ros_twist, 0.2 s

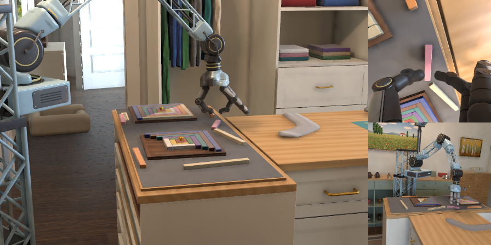R 751 -307 67, 3 -7 -100, 43 -90 8, 21, tips 0 -24 158, 30 115 165, 0 21 160, -30 125 157. Base. Camera -917 -1480 575, 75 60 -26, 63 -78 0

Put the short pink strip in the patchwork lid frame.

twist: {linear: {x: -0.004, y: 0.004, z: -0.108}, angular: {x: 0.00, y: 0.00, z: 0.04}}
gripper: {position: 0.021}
thumb: {thumb_x: 0.000, thumb_y: 0.000, thumb_z: 0.000}
index: {index_x: 0.000, index_y: 0.005, index_z: -0.002}
middle: {middle_x: 0.000, middle_y: 0.000, middle_z: 0.000}
ring: {ring_x: 0.000, ring_y: 0.000, ring_z: 0.000}
cmd_vel: {linear: {x: 0.000, y: 0.000}, angular: {z: 0.00}}
